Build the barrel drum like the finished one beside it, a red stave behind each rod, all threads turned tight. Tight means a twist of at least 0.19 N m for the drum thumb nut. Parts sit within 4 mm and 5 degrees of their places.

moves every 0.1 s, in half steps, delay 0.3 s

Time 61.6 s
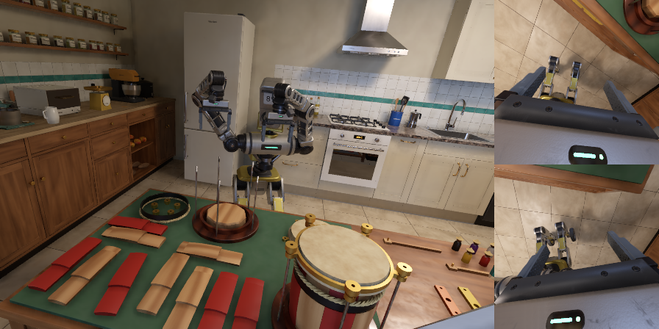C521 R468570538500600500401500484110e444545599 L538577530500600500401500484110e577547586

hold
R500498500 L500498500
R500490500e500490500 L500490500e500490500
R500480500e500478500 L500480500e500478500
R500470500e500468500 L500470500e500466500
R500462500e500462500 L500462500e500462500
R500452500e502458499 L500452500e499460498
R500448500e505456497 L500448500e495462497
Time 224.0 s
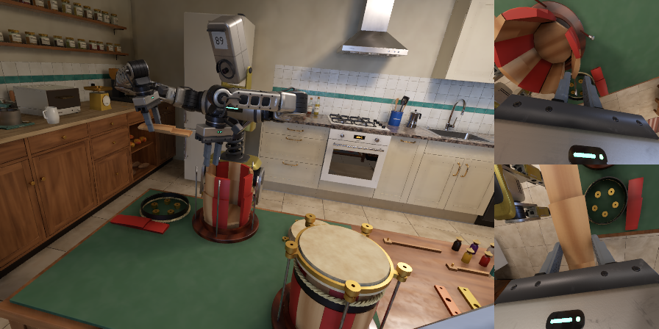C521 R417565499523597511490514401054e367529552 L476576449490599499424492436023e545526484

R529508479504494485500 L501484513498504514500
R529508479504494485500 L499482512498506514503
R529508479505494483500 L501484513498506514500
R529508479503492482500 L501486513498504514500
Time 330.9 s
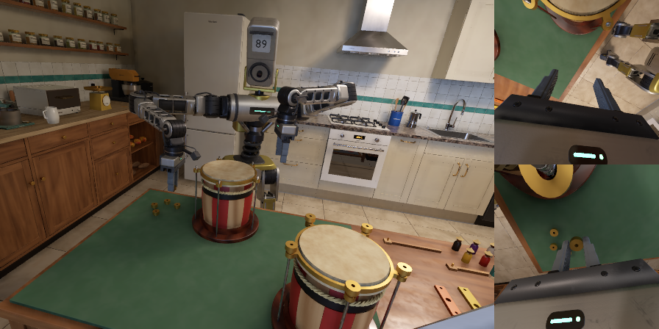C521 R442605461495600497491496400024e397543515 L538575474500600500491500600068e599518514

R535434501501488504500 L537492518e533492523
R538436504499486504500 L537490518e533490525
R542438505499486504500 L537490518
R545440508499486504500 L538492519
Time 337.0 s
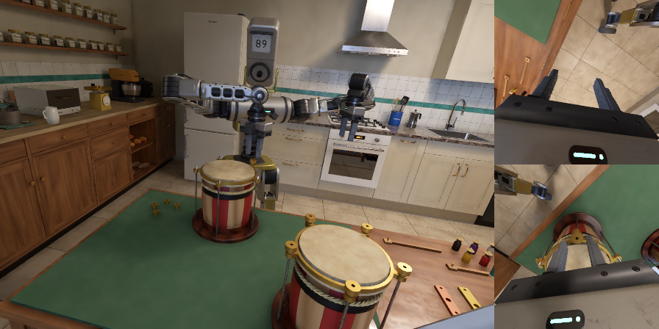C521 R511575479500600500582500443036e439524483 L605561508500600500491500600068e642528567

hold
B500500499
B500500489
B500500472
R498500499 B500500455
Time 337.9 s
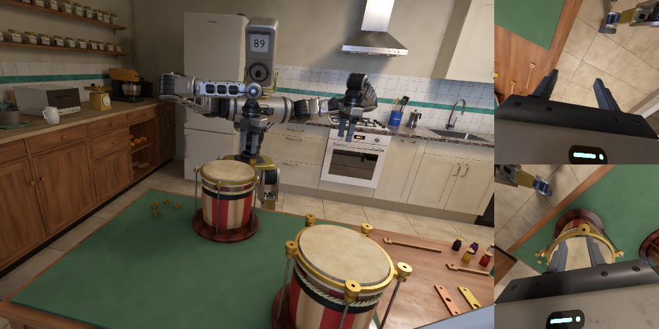C521 R502574480500600500580500439036e429524492 L598560500500600500500500600068e640528551

L501500502 B500500480
L503500503
hold
hold
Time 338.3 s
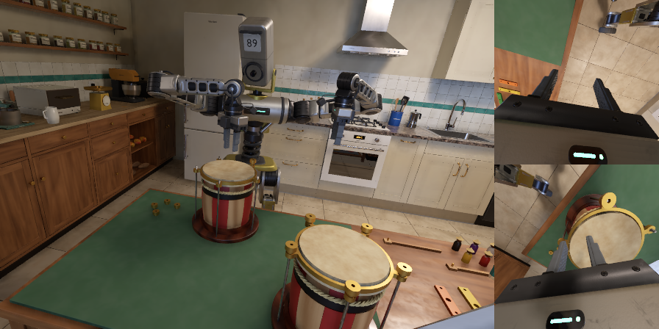C521 R488574482500600500570500429036e419524503 L586560488500600500515500599068e636527536

L500500500500498500500
hold
hold
R484500498500502500500 L484502498500484500500
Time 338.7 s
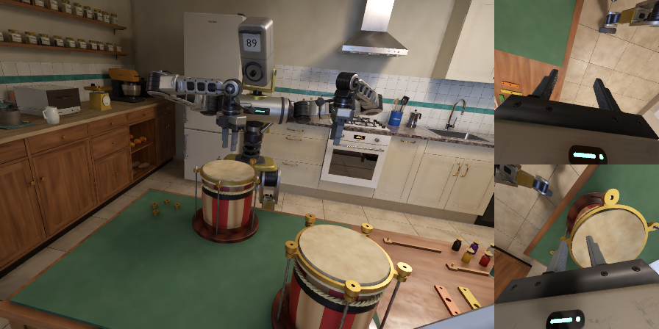C521 R488574482500600500570500429036e419524503 L587560489500600500515500599068e636528537

R467500493498506501500 L466506497500470500500
R450500493498510501500 L460506495500468500500
R444500493498510501500 L466504497500470500500
R446504494498510501500 L468502497500472500500
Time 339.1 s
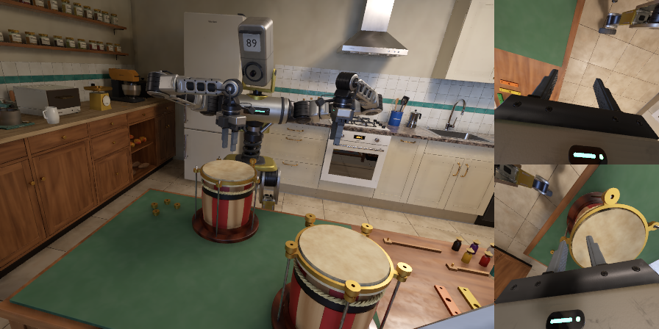C521 R486574482500600500569500428036e417524504 L585561488500600500507500600068e635526534

R450506495498510501500 L468502497500472500500
R457508497499508502500 L466504495500472500500
R467508499499506502500 L466504497500472500500
R475508501500506500500 L466502497500472500500
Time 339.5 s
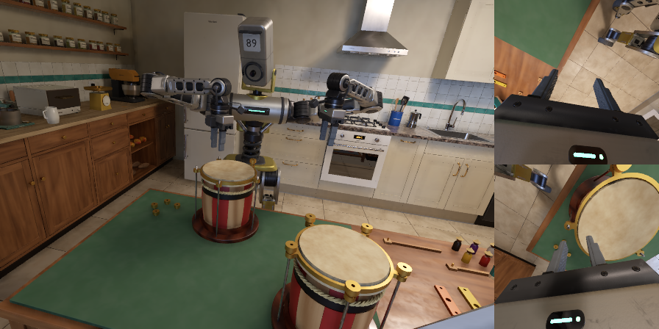C521 R475574480499600498564499423036e409527510 L577562488500600500485500599068e632524530

R473508499498506499503e482502520 L466500497500472500496e481480485
R467512499498508499500 L466500495500472500500e479478484
R461518500500510500500 L466500495499472502500e479482484
R452528502500510500500 L466502497499472502500
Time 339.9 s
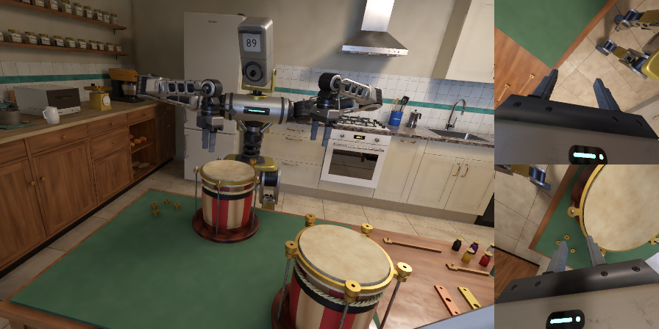C521 R468576480499600497560499420036e404529514 L570562487500600500464500593068e628520526

R450534501500512500500 L464502496500472500496
R452540502500514500500 L464500496500472500500
R454546502500512500500 L464500496500472500500
R458554503500512500503 L464502496500472500500
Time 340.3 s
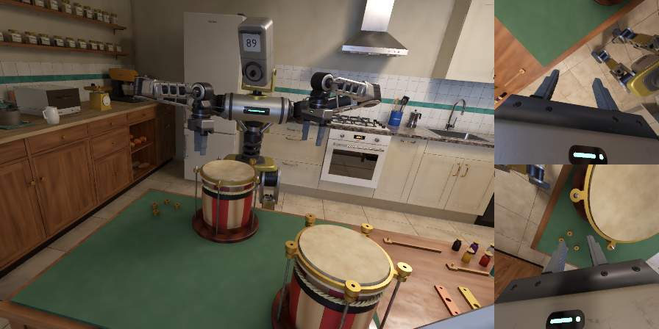C521 R459581480499600497554498416039e398532520 L562563486500600500446500584060e623517522

R460560502500514500500 L464502496500472500496
R465566501502514499500 L464502495499472502500
R469568500502512499500 L466500495500472500500
R473572499501510498500 L466502497500472500500e470480488
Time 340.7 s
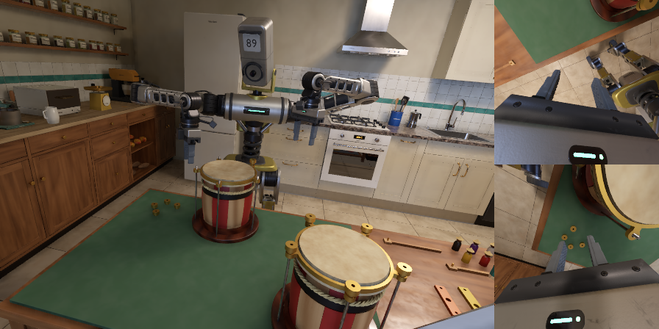C521 R450591480499600497546498411042e393538527 L555563485500600500429500571056e618514517

R478572498501510498500 L464502496500472500496
R482572499502510501500e498516501 L466500497500472500500
R486568496502510501500e501512496 L466502497500472500500
R490562497501508498500e501512496 L466504495499472502500
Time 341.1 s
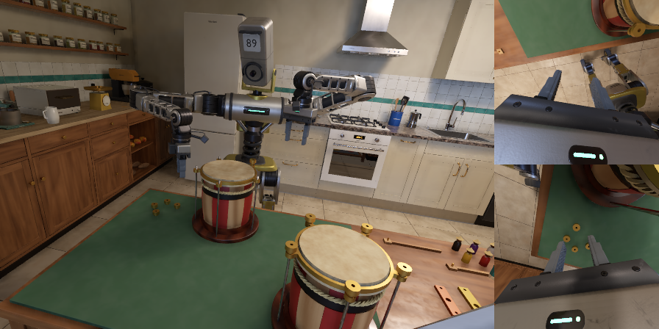C521 R443606480500600498538499407042e391544530 L547563484500600500416500554052e611510514

R492554498501506498500 L466504495499472502496
R496544499 L468502497500472500500
R500536500 L468504497500472500500
R500520500 L468504496500472500500
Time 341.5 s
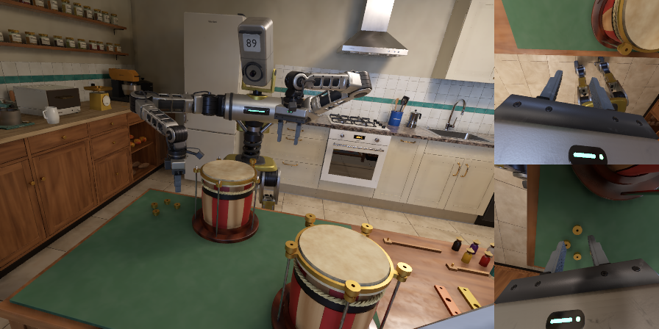C521 R440620479500600500532500405042e392547529 L540564483500600500406500535048e605507511

L470504496500472500495
R500500500 L469504498500472500500
L469506498500472500500
L472506497500472500500e472486497
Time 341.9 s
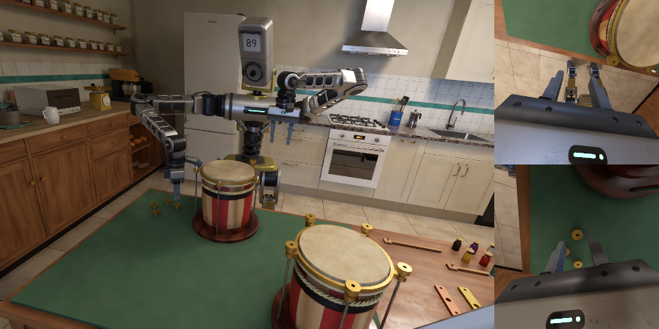C521 R440627479500600500531500405042e392548528 L534564482500600500402500518048e600506509

L472508497500472500496
L472508497498474501500
L474508497498474501500
L474508497500472500500
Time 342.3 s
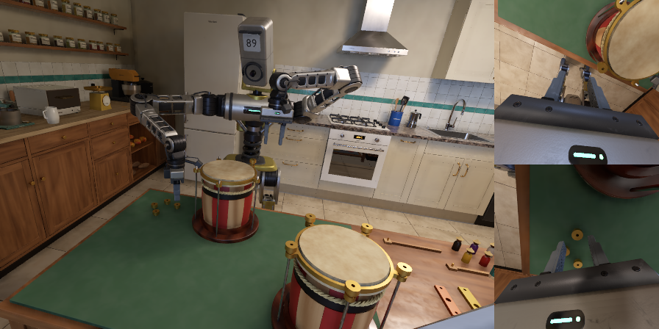C521 R440627479500600500531500405042e392548528 L527566481500600501400500494039e592503508

L474510497500472500500
L476512498500472500500
L478512498500472500500
L478512498500472500500e473494501
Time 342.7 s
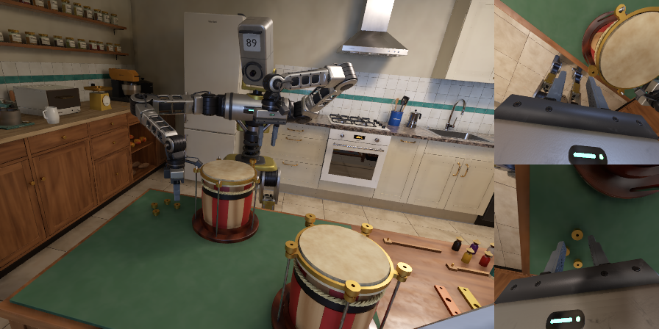C521 R440627479500600500531500405042e392548528 L521567480500600500404500474039e587502506

L478514498499472502500e475494501
L478514498499472502500e477496500
L480518497500472500500
L482526497500472500500
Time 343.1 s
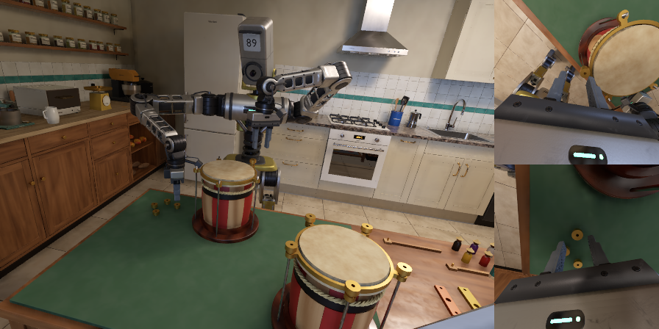C521 R440627479500600500531500405042e392548528 L516570480500600500411500454039e581501506

L486534498500474500500
L492524500500484500500
hold
L500500500
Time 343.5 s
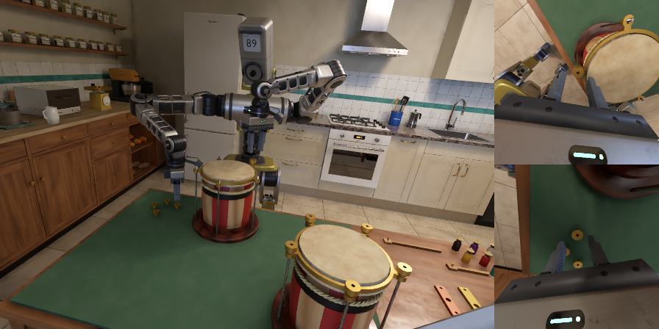C521 R440627479500600500531500405042e392548528 L512575479500600500423500437039e576502505

hold
hold
R502522499 L500508500500464500497
R502542499 L500516500500428500497e486482513
R502550499 L500518500500412500500e481478516
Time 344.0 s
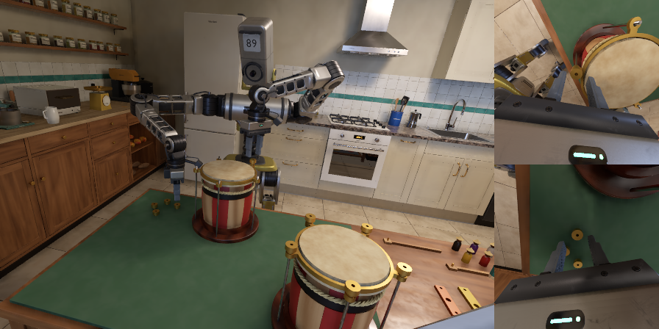C521 R440627479500600500531500405042e392548528 L511577479500600500426500433039e576502504

R501544498500500500460 L500518500500410500500e479480515
R500528500500500500460 L502518501500410500500e479482515
R500510500500500500468 L502518501500418500500e479482515
L500512500500448500500
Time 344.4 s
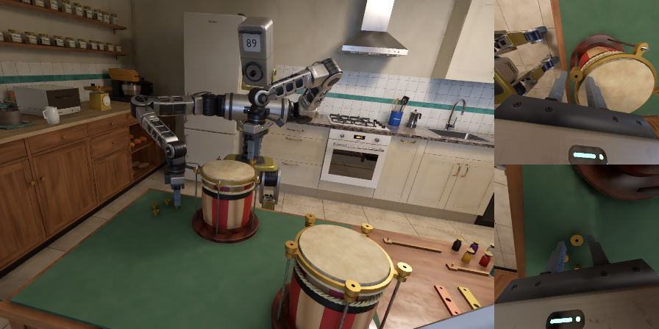C521 R441634479500600500531500405042e393550526 L511580479500600500459500409036e573499506

L498504499500480500500
hold
hold
L500500500
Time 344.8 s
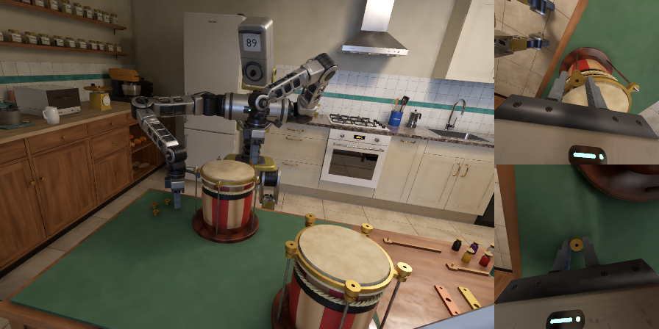C521 R441637479500600500531500405023e394551525 L511583479500600500514500401036e569496509

hold
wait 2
R500478500 L501500498500500500464
R500456500 L501500498500508500500
R500450492 L500500500500550500500
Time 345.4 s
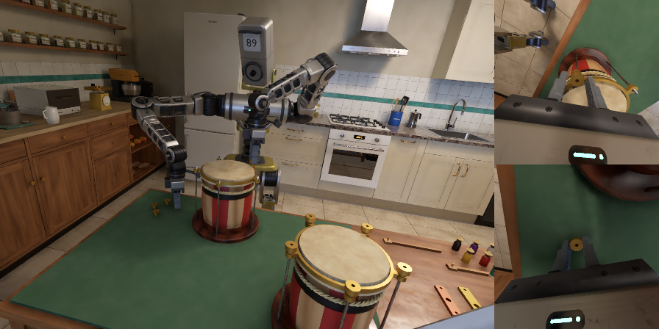C521 R441637479500600500531500405023e394551525 L511583479500600500515500401036e569496509

R501458482501502502500 L500500500500594500500
R501456467505504503500 L500500500500616500500e525530476
R502446453505506503500 L500500500500622500500
R505434441505508503500 L500500500500622500500e520532479
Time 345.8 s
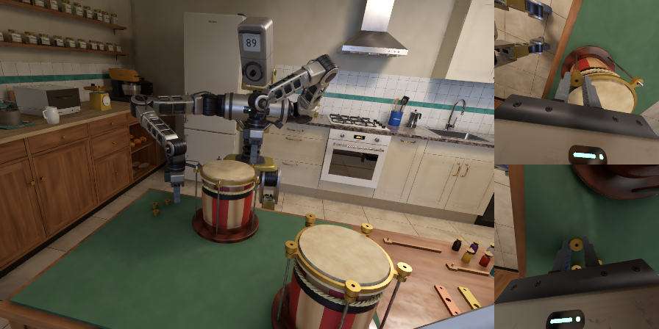C521 R441628477500600500530500405023e393549526 L511583479500600500480500402023e572499506

R510424432505508505500e534468451 L500500500500622500500
R517418430503506503500e538464450 L500500500500622500500
R521416431503506503500e545466448 L500500500500622500500
R525416430501508502500e548468451 L500500500500622500500
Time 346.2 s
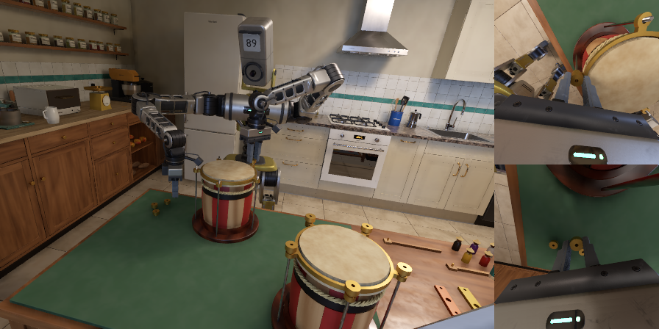C521 R442614465497600504525505403023e399544517 L511583479500600500411500454023e576506502

R532414428501508502500e560466446 L500500500500622500500
R538414429499506502500e566466447 L500500500500622500500
R545416433498506501500e571466451 L500500500501622498500
R554422438498506499500e578466455 L500500500501622498500
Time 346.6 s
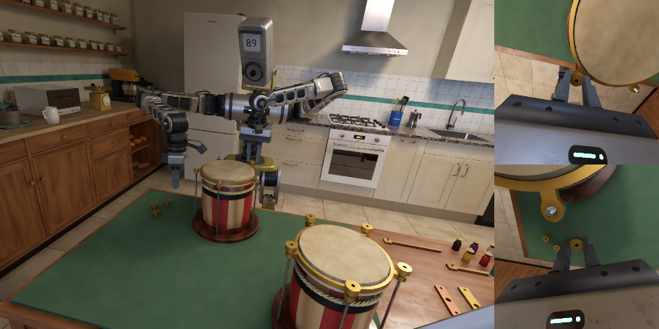C521 R448596450496600507520507402023e410537506 L511583479500600500409500541023e580512498

R563430442496506499500 L500500500500622500500
R564444455496506499500 L500500500500622500500e506524491
R560460469496506499500 L500500500500622500500
R549474480497504497500 L500500500500622500500e504520493
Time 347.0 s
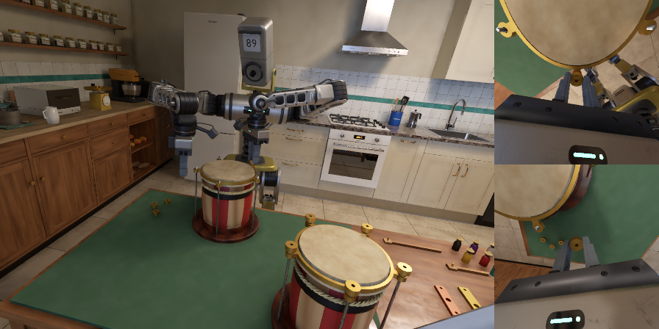C521 R459579437496600506516506401023e427530497 L511583479500600500474500597023e581519495

R545484487497502497500 L500500500500622500500
R555492494495504497500 L500500500500622500500
R571498498495504497500 L500500500500622500500e502518494
R565510503495502497500 L500500500500622500500
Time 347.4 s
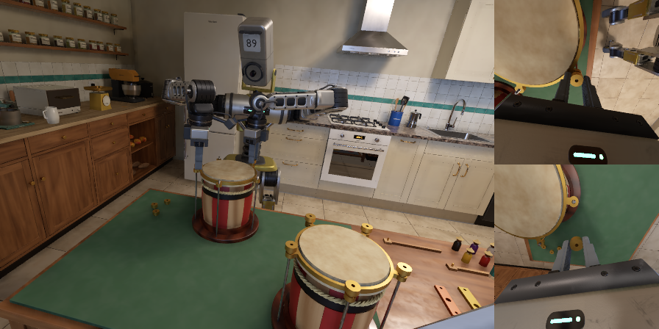C521 R470573432497600504513504401023e436528494 L511583479500600500550500587023e582522494

R546522506497502497500 L500500500500622500500
R524518504 L500500500500622500500e501516496
L500500500500614500500
L500500500500574500500
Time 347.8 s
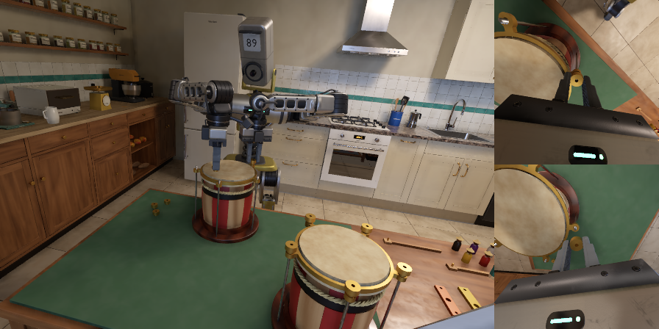C521 R484575433500600500511500401023e442528492 L511583479500600500600500504022e582528492

hold
hold
L500500500500500500500
R500502500 L500500500500508500500
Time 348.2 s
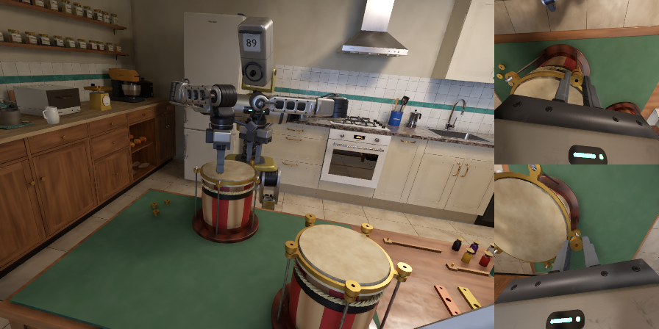C521 R485575433500600500511500401023e443529491 L511583479500600500587500452022e583530492

R500514500 L500500500500550500500
R501526498 L500500500500586500512e502508499
R498524499 L500500500500568500500
R500516500 L500500500500520500500
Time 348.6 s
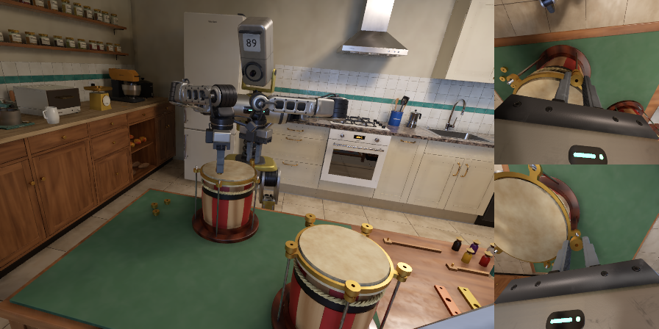C521 R485576433500600500511500401023e443529491 L511583479500600500579500439022e583531492

R500514500 L500500500500454500500
R500512500 L500500500500412500500e503488503
R500508500 L500500500500432500500
L500500500500474500500
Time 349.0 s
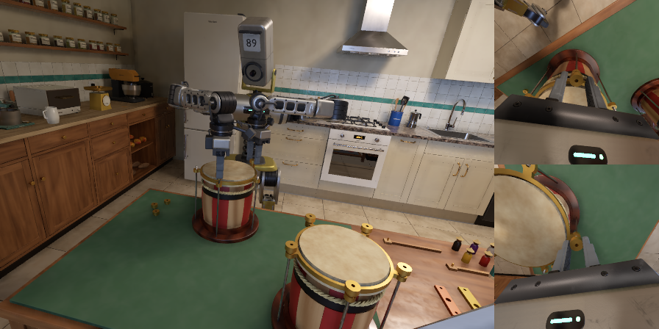C521 R485581433500600500511500401023e442531491 L511583479500600500569500427035e583531492

L499500502500496500500
hold
L500500500
L500500500500492500500
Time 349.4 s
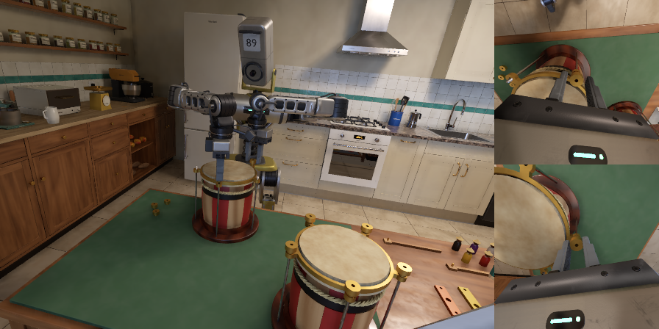C521 R485582433500600500511500401023e442532491 L511583479500600500588500452034e583530492

R500506500 L500500500500450500500
R500510500 L500500500500406500500e499484504
L500500500500384500500
R500500500500500500513 L500500500500378500500e498480506
L500500500500378500500
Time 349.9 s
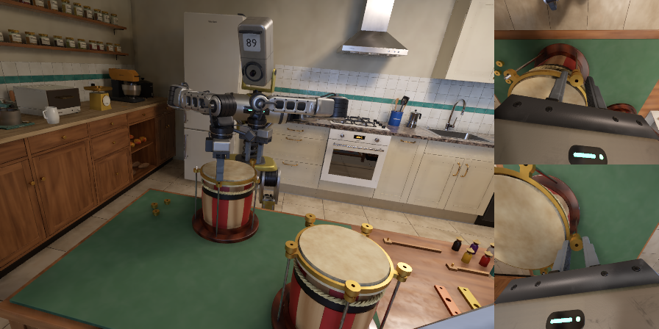C521 R485583433500600500511500401023e442532491 L511583479500600500597500474035e583529492

R500498500500496500512 L500500500500378500500e500480506
R500488500500478500500 L500500500500378500500
R498478499500460500500e501486502 L500500500500378500500e495474509
R493470502499452502500e498480506 L500500500500378500500
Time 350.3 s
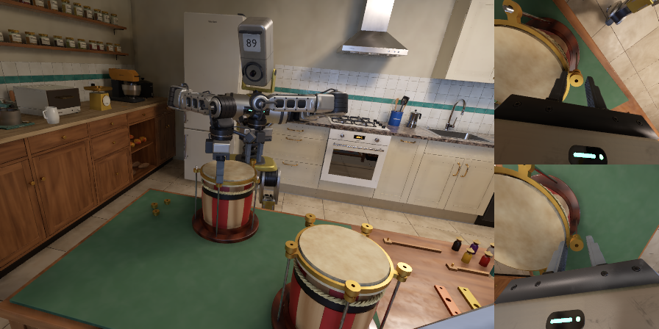C521 R485583433500600500511500401038e442532491 L511583479500600500581500558035e582525493

R485464508499454502500 L500498500500378500500
R473466516499474502500 L500500500500378500500
R459472520499498504503 L500500500500378500500e495476509
R453480522501508504500 L498500499500378500500
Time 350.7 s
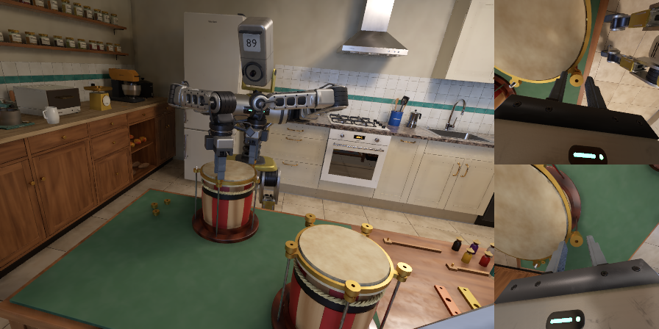C521 R484578433499600500538500408038e441529492 L511583479500600500506500600035e581519495

R446488525501510504500 L500500500500378500500e493472512
R428500528501512504500 L500500500499378502500
R408510535501516504500 L500498500499378502500e491468516
R396526540499516504500 L499500502500378500500
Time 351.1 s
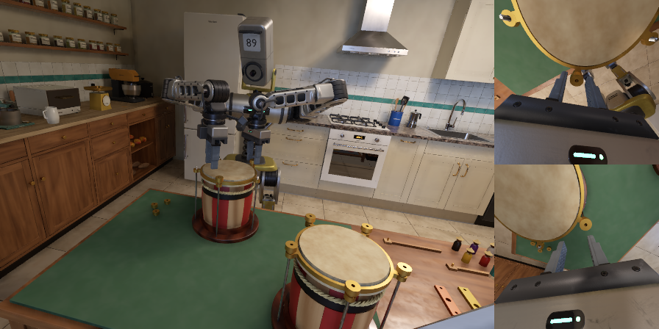C521 R475572438497600500542501409041e432527495 L511583479500600500426500567035e580514497

R393542542499516502500e415516554 L500500500500378500500e485468517
R398558539499516502500 L500500500500378500500
R405566537500516500500 L500498500500378500500e482468520
R413578539500514500500 L500500500500378500500
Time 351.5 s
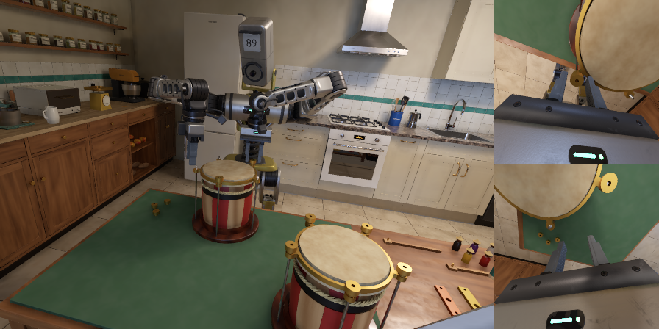C521 R455576445494600500532501405041e414529505 L511583479500600500401500484035e577508500

R421586539501514498500 L500500500499378502500e479466523
R434594538499514498500 L500500500499378502500
R444598539499514496500 L500498500500386500466e474468526
R461598537499514496500 L500500500500428500500
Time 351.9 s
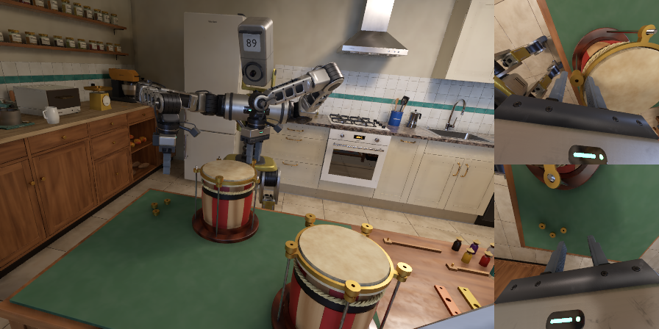C521 R435591453494600500521501402041e400537516 L511583479500600500451500413035e573501505

R477590533499514496500 L500500500500482500500
R493572527499510496500 L500500500500546500500
R501554519499506496500e495510509 L500500500500596500500e520526479
R503548511501504496500 L500500500500618500500
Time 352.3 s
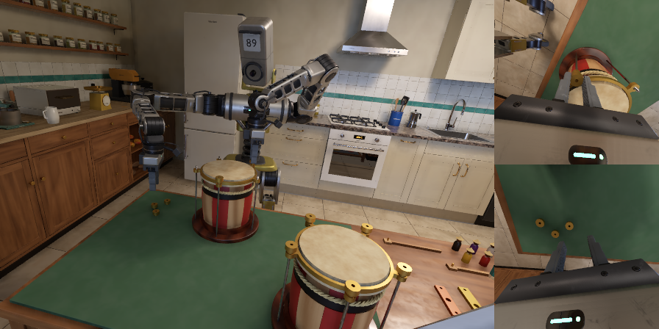C521 R425612460497600500510500401041e394545524 L512583479500600500514500401022e570497508

R503546505501502498500 L500500500500622500500e523534475
R501532502 L500500500500622500500
L500500500500614500500e515530481
L500500500500572500500
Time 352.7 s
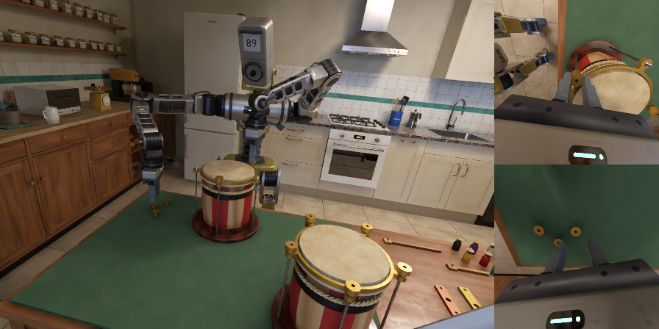C521 R424624464500600500506500400041e393548525 L511583479500600500449500414022e575503503

L500500500500528500500
hold
hold
R500522500 L500500500500548500500
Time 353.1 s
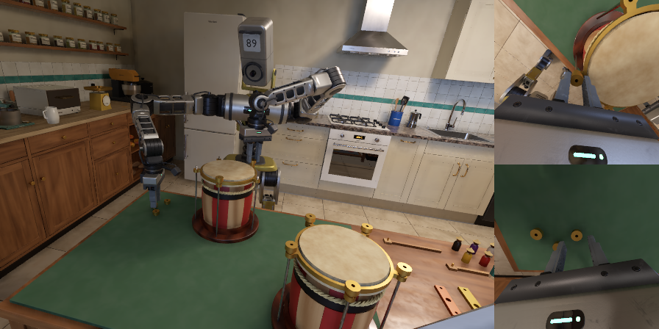C521 R424627464500600500506500400041e394548525 L511583479500600499407500463022e577507501

R500542500 L500500500500598500500e510524486
R502550501 L500500500501620498500
R500544500500500500460 L500500500501622498500
R500528500 L500500500501622498500e510530486
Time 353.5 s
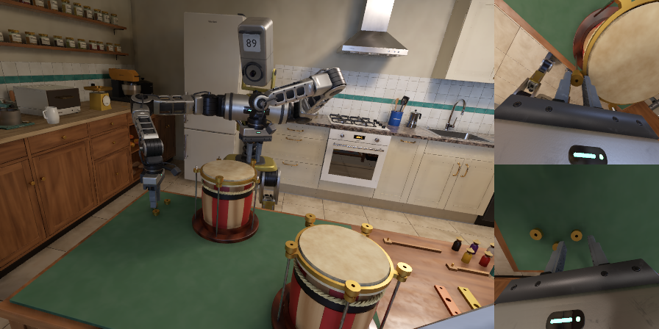C521 R424630464500600500506500400041e394550524 L511583479500600500401500487022e579510499

L500500500500614500500
L500500500500572500500
L500500500500528500500
hold
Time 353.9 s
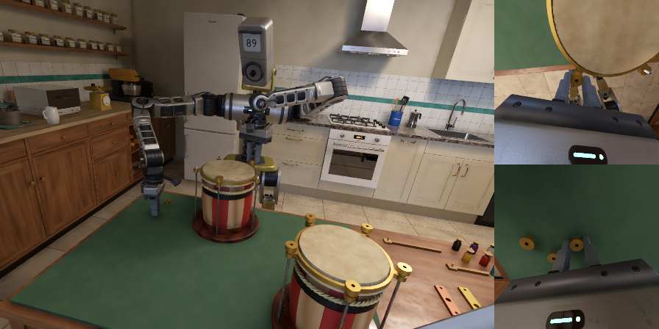C521 R424637464500600500506500400023e395552523 L511583479500600500427500568022e581516496

hold
hold
hold
R500476500 L500500500500548500500e501504498
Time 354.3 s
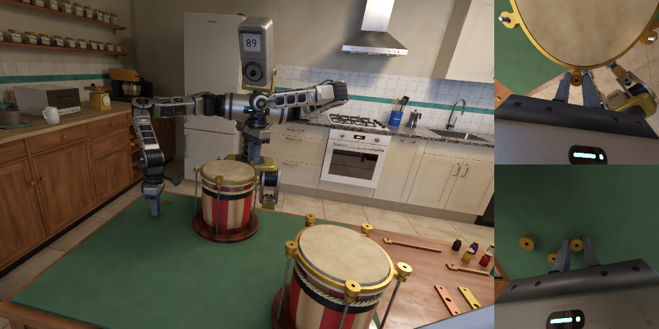C521 R424637464500600500506500400023e395552523 L511583479500600500444500583022e581518496

R500452500 L500500500500598500500
R504446499498498499500 L502500501500620500500e502520492
R509454498500496500500 L502500501500622500500
R517444498500494500500 L502500501500622500500
R526430495500492500500 L500502500498622499500e504522493
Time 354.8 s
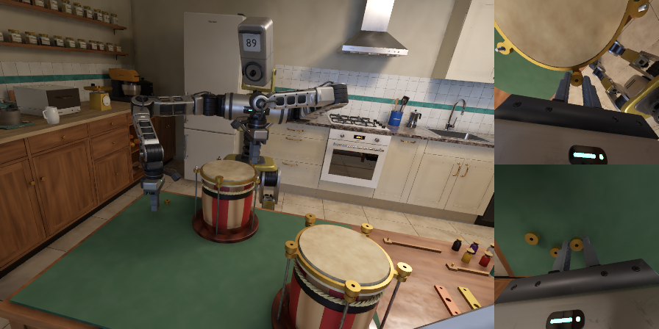C521 R425629464500600500506500400023e394549525 L511583479500600500496500600022e582520495

R537414493500488500500 L500502500498622499500
R546400490502486501500e511464482 L500502500500622500500e501514496
R555396490502486501500e517460476 L500502500500622500500
R559396489500486500500e522460471 L500502500500622500500
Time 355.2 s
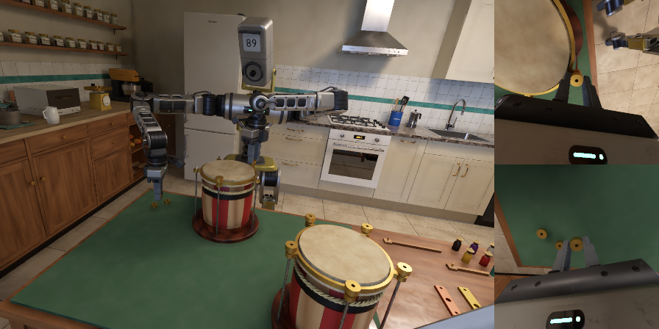C521 R430615463500600499512499401023e394545524 L511583479500600500576500565022e582525493

R563400488500486500500 L500502500500622500500
R566402487500486500500 L500502500500622500500
R570406488500484500500 L500502500500622500500e501516496
R572414486501484498500 L500502500500614500512
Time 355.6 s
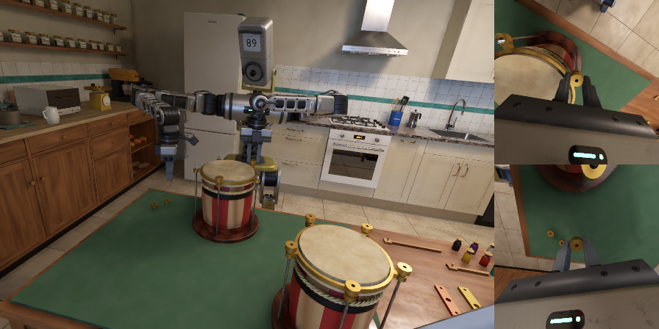C521 R442593461500600500523500403023e398537519 L511583479500600500598500482022e583529492

R568434487501482498500 L500502500500574500500
R557460488500484500500 L500500500500520500500
R538492491500488500500 L500498500498456499500
R521514497500492500500 L500498500500408500500e499482504
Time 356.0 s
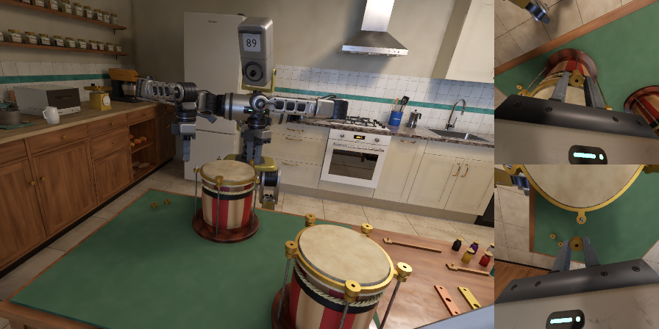C521 R457575459500600500534500406023e407529511 L511584479500600500560500420034e583532491

R509516498500496500500 L498500499500386500500
R502506499500498500500 L500500500500390500500
L500500500500430500500
L500500500500472500500
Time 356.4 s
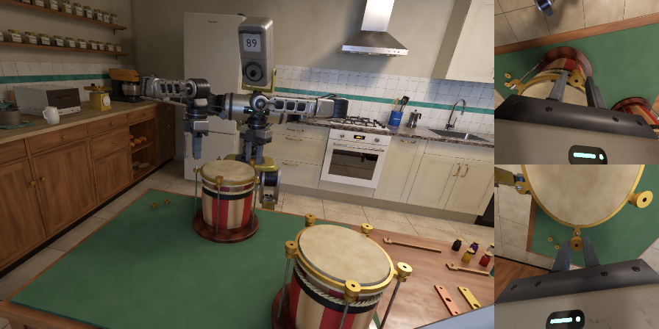C521 R463575458500600500541500409023e411529507 L511583479500600500592500461034e583530492

hold
hold
R498514499e497500503 L500500500500454500500e501488502
R500526500e495504503 L500500500500404500500
